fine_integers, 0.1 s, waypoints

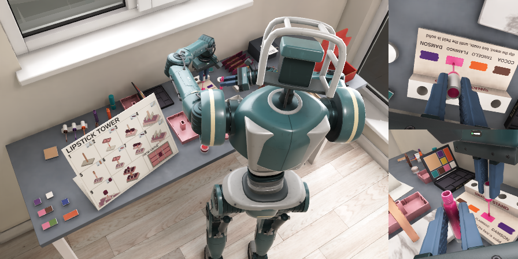R 516 106 138, 9 95 -29, 100 -9 0, 16. L 591 189 97, -2 1 -100, -51 86 2, 16. Base. Camera -686 321 1366, 60 -5 -80, -4 -100 2
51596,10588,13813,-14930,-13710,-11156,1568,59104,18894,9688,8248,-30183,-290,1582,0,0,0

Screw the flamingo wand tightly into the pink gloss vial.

51617,10611,13735,-14899,-13789,-11096,39,59494,18211,9389,8204,-30217,4,0,19,7,0
